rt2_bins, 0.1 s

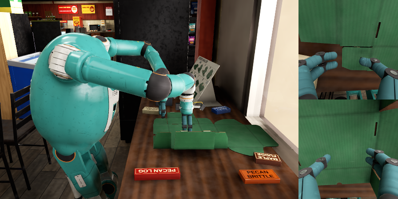R 464 -63 47, 0 -1 -100, 0 -100 1, 84, tips 0 -51 145, 12 50 146, -12 50 147. L 369 169 20, 1 -10 -100, 1 -100 10, 46, tips 0 32 131, 12 -31 130, -12 -30 131. Base. Camera 323 -1041 527, -2 95 -32, 100 2 -1

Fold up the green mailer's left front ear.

0 128 128 128 128 128 128 85 128 128 128 128 128 128 128 128 128 126 129 124 128 128 128 161 128 128 128 128 128 128 128 128 128 128 128 128
